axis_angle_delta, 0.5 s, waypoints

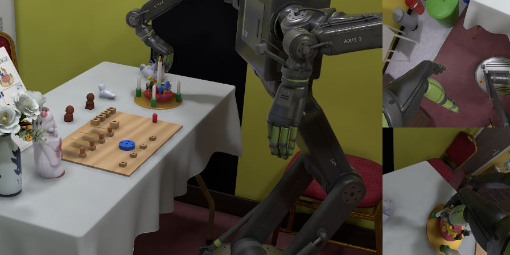R 227 -585 838, -2 1 -100, -91 41 2, 0, tips 16 39 124, 16 59 125, 7 45 63, -10 43 56, -22 41 51. L 141 429 1030, -47 -32 -83, -68 -47 56, 96, tips 15 12 123, 21 -106 124, 4 -106 125, -13 -107 122, -28 -104 102. Base. Camera 721 1685 1635, -24 -88 -41, -97 24 6

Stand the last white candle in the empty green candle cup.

right position: 0.1 0.1 -0.1; rotation: 0.25 0.43 -0.87 0.2; thumb: 0.2 1.9 -0.7; index: 0.3 -1.9 -0.7; middle: 0.0 0.0 0.1; ring: 0.0 0.0 0.0; little: 0.1 0.0 0.0
left position: 0.0 0.0 0.0; rotation: -0.87 0.49 0.00 0.1
base: 0.0 0.0 0.0
